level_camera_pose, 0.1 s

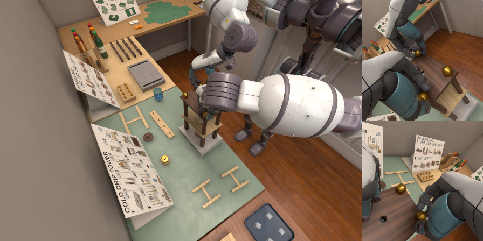R 69 531 570, 0 100 1, -91 0 42, 19, tips 21 39 153, 34 80 154, 8 76 153. L 79 531 410, 0 100 -1, 26 -2 -97, 19, tips 22 -38 153, 34 -77 154, 9 -78 155. Base. Camera 861, -3 82 58, 100 4 0
R517633393500600501409500542019t500500500i500500500m500500500 L520633353500600499526498403019t500500500i500500500m500500500 B500500500

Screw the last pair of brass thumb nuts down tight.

R517632393500600500400500498022t500497500i500503500m500503500 L520633353499600500565500424024t500503500i500496500m500497500
